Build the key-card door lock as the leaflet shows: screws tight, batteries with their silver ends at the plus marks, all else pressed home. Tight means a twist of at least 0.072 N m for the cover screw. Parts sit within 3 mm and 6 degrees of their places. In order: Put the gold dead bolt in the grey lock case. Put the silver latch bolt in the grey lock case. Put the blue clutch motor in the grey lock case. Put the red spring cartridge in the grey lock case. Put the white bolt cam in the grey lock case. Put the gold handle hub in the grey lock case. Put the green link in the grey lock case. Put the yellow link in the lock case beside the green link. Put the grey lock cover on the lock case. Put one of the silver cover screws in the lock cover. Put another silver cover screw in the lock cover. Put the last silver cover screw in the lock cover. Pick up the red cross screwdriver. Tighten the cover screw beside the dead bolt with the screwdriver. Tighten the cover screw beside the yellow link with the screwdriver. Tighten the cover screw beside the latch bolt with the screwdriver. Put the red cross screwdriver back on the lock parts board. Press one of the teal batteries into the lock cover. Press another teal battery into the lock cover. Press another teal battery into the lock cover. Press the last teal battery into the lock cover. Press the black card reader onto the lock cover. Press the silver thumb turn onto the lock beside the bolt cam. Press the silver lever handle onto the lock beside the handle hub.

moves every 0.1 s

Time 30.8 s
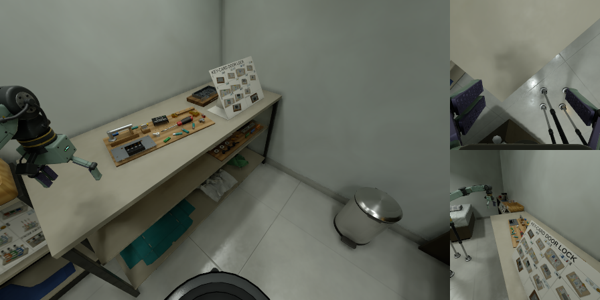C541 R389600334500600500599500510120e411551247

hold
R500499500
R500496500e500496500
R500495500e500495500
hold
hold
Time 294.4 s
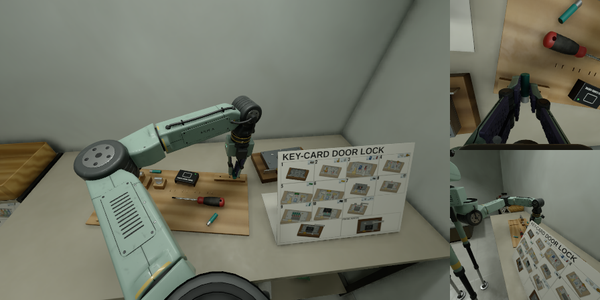C541 R511620363489599497402489483013e438567315

R552493533501499503500e554488538
R553494529501499503500e557477531
R556494526501500503500e560479527
R556493522501500503500e560490523
R557494520500499503500e564497520
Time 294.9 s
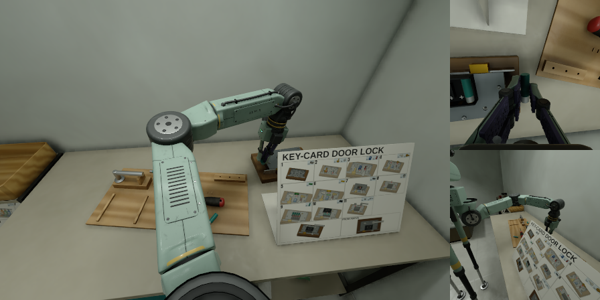C541 R540616377483598496403483482013e469559332

R558494519500499504500e569498516
R556495517501500503500e566499510
R550500514501500503500
R539507512
R523513508
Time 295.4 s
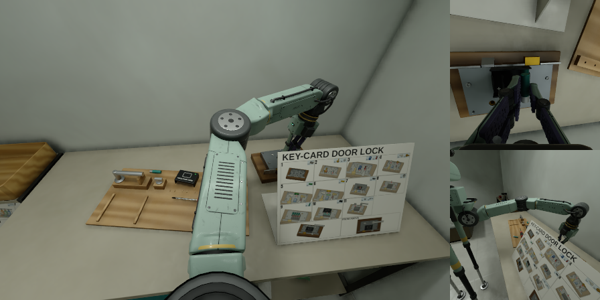C541 R565616384478597495404478481013e502560337

R508514504501500500500
R500509501
hold
hold
R499503500499500500500
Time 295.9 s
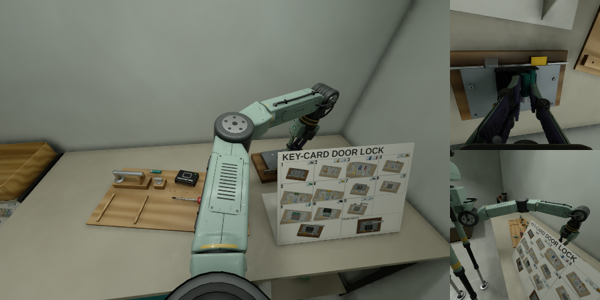C541 R566619385478598496404478481013e504562337

R499507500498500500500
R500510500
R500511500
R500510500
R500507500
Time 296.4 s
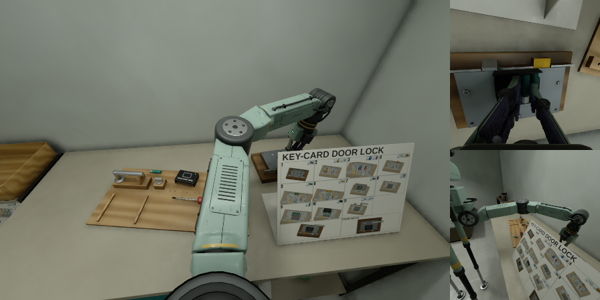C541 R566624385478597494404478482013e505565337

R500504500
R500502500
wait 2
R500502500499500500510
R500502500499500500506
R500501500
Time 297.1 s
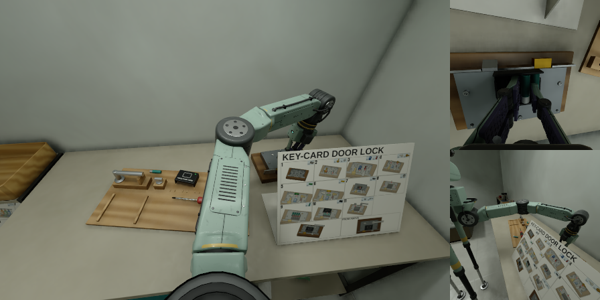C541 R566624385478597494404478482018e505566337

hold
R499499500
R499496500
R499494500502500496500
R498494500504500488500
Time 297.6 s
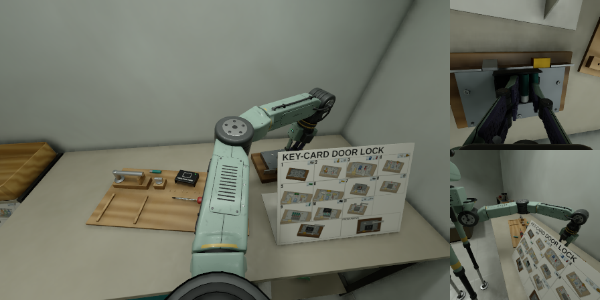C541 R566623385480598495404479482020e503565337

R497495500505500484500
R497497500503500485500
R499499500502500491481
R500500500501500496500
hold
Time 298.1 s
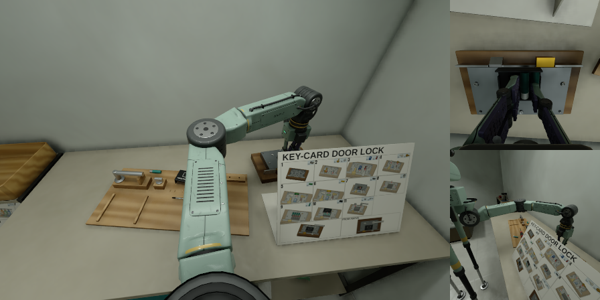C541 R565622384500600501402500481016e488567337

hold
hold
hold
R500502500
R500505500
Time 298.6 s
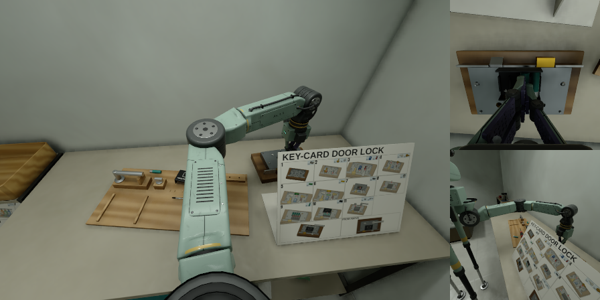C541 R565622384500600500402500481000e488567337

R500508500e500499500
R500509500e499502500
R499509500e498505500
R499507500e499502500
Re500500500
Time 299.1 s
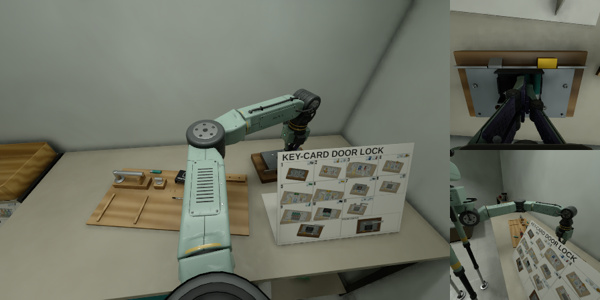C541 R565624385500600501402501481000e488568337

hold
hold
R499500500
R499492500
R495478499
